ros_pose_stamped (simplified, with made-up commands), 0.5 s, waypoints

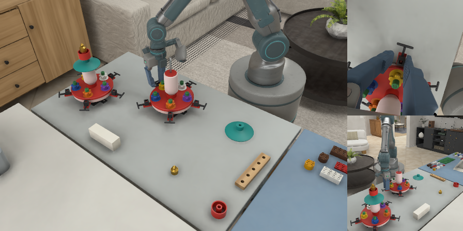R 390 -329 814, 0 -1 -100, -95 33 0, 28. Base. Camera 1216 465 1640, -56 -49 -67, -64 77 -3
pose: {position: {x: 0.3900, y: -0.3288, z: 0.8136}, orientation: {x: 0.581, y: -0.814, z: 0.002, w: 0.003}}
gripper: {position: 0.0282}
base: {forward: 0.0000, left: 0.0000, turn_left: 0.000}

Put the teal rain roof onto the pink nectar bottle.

pose: {position: {x: 0.3755, y: -0.3086, z: 0.9288}, orientation: {x: 0.581, y: -0.814, z: 0.003, w: 0.002}}
base: {forward: 0.0001, left: 0.0001, turn_left: 0.000}
